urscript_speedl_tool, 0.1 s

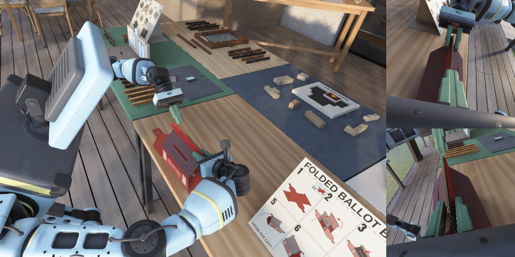R 69 637 617, -51 34 79, 84 0 54, 16. L -8 585 736, 47 48 -75, -85 -1 -53, 0. Base. Camera 1587, 5 64 76, 100 -8 0

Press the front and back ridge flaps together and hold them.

speedl(in_tool([0.000, 0.000, 0.000, 0.00, 0.00, 0.00]), a=5) # right
rq_move(221) # right
speedl(in_tool([0.000, 0.000, 0.000, 0.00, 0.00, 0.00]), a=5) # left
rq_move(255) # left
set_base([0.000, 0.000, 0.00])
